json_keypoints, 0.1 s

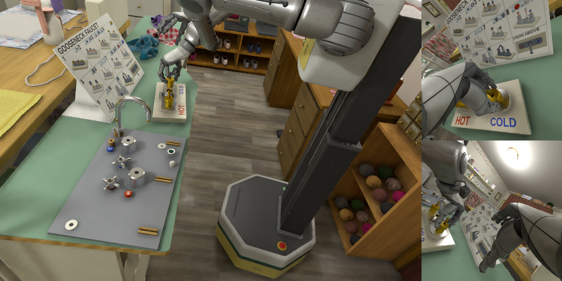R 699 -210 1031, 27 55 -79, 35 70 62, 104, tips 9 -10 133, 25 112 135, 6 113 135, -11 113 131. L 630 -34 921, 0 0 -100, -73 -68 0, 32, tips 15 -27 134, 26 -75 136, 6 -76 135, -11 -44 71. Base. Camera 266 935 1479, 11 -75 -66, -96 -25 12
{"right": {"points": [665.8, -276.7, 1125.3, 676.8, -253.9, 992.7, 720.3, -166.8, 1069.0], "thumb": [8.8, -10.0, 133.1], "index": [24.9, 112.3, 134.9], "middle": [6.5, 112.7, 135.3], "ring": [-11.4, 113.2, 131.3]}, "left": {"points": [630.3, -34.0, 1040.9, 611.0, -51.6, 920.9, 649.2, -16.2, 920.8], "thumb": [14.7, -27.0, 134.4], "index": [25.9, -75.1, 135.9], "middle": [6.4, -75.6, 135.5], "ring": [-10.7, -43.6, 70.9]}, "base": [0.0, 0.0, 0.000]}

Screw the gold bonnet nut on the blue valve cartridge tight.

{"right": {"points": [665.6, -276.4, 1125.6, 676.6, -253.6, 993.0, 720.1, -166.5, 1069.2], "thumb": [8.8, -9.9, 133.1], "index": [24.9, 112.2, 134.9], "middle": [6.5, 112.7, 135.4], "ring": [-11.4, 113.0, 131.4]}, "left": {"points": [630.0, -33.6, 1040.9, 614.5, -44.5, 920.9, 644.9, -22.2, 920.9], "thumb": [15.1, -30.7, 133.9], "index": [25.4, -72.9, 135.3], "middle": [6.4, -74.7, 134.9], "ring": [-10.7, -43.5, 71.0]}, "base": [0.0, 0.1, 0.000]}
